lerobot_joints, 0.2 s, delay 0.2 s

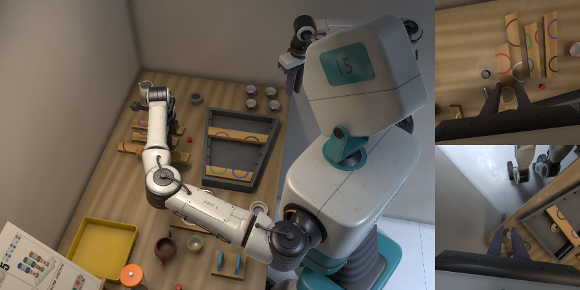R joints 124 64 -113 110 -74 93 -117, 410 -320 139, 0 0 -100, 33 94 0, 21. L joints 95 19 -94 64 -85 90 -105, 579 130 66, 1 0 -100, 51 -86 0, 35. Torso joints 293. Base. Camera -119 640 1159, 43 -46 -78, -74 -67 -1
{"right_j1.pos": 124.5, "right_j2.pos": 64.2, "right_j3.pos": -113.1, "right_j4.pos": 110.5, "right_j5.pos": -73.9, "right_j6.pos": 92.8, "right_j7.pos": -117.2, "right_grip.pos": 17, "left_j1.pos": 95.1, "left_j2.pos": 19.3, "left_j3.pos": -94.0, "left_j4.pos": 63.5, "left_j5.pos": -85.0, "left_j6.pos": 89.8, "left_j7.pos": -105.0, "left_grip.pos": 27, "t1.pos": 293.0, "forward.pos": 0.0, "left.pos": 0.0, "turn_left.pos": 0.0}

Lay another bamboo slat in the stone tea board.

{"right_j1.pos": 124.6, "right_j2.pos": 64.2, "right_j3.pos": -113.0, "right_j4.pos": 110.4, "right_j5.pos": -73.8, "right_j6.pos": 93.0, "right_j7.pos": -117.2, "right_grip.pos": 17, "left_j1.pos": 97.4, "left_j2.pos": 17.7, "left_j3.pos": -93.2, "left_j4.pos": 78.3, "left_j5.pos": -82.8, "left_j6.pos": 90.5, "left_j7.pos": -88.7, "left_grip.pos": 20, "t1.pos": 291.4, "forward.pos": 0.0, "left.pos": -0.1, "turn_left.pos": 0.0}
